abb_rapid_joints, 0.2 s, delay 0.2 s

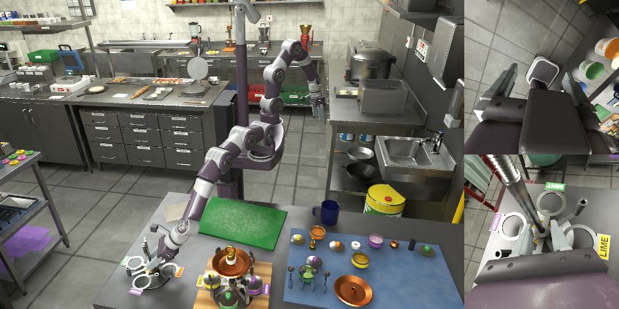R joints 112 74 12 52 -78 34 -66, -285 -727 70, -68 -23 -69, -33 95 0, 37. L joints 46 5 27 114 22 33 -44, 316 386 234, 19 -10 -98, 32 -93 16, 94. Torso joints 828. Base. Camera 275 -1512 1041, -23 84 -50, 97 23 -5
T_ROB_R: MoveAbsJ [111.6,73.8,11.5,52.5,-77.8,34.0,-65.7], vmax, fine, tool0;
T_ROB_R: g_MoveTo 36.6;
T_ROB_L: MoveAbsJ [45.9,5.3,26.6,113.6,22.1,33.3,-44.5], vmax, fine, tool0;
T_ROB_L: g_MoveTo 94.0;
Set_torso [827.7];
Set_base [0.0,0.0,0.0];

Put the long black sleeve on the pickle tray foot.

T_ROB_R: MoveAbsJ [109.0,54.5,24.6,67.5,-91.3,33.1,-49.7], vmax, fine, tool0;
T_ROB_R: g_MoveTo 53.2;
T_ROB_L: MoveAbsJ [45.9,5.4,26.6,113.6,22.1,33.3,-44.6], vmax, fine, tool0;
Set_base [0.1,0.0,0.0];
